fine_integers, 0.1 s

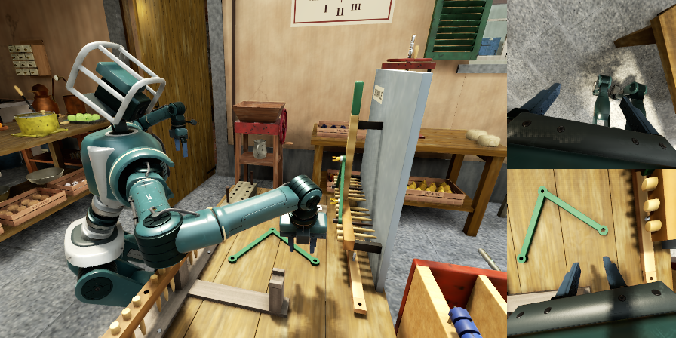R 367 -542 114, 24 22 -95, 76 -65 4, 42. L 298 280 174, 0 0 -100, 0 -100 0, 110. Base. Camera -45 -971 571, 48 79 -37, 85 -52 -1
36692,-54213,11404,-27220,-12684,-4796,4207,29782,27953,17411,31409,28,-46,11000,0,0,0

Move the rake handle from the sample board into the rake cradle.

39288,-58378,10975,-27147,-11909,-5742,4207,29779,27963,17407,31413,28,-55,11000,-6,-20,3
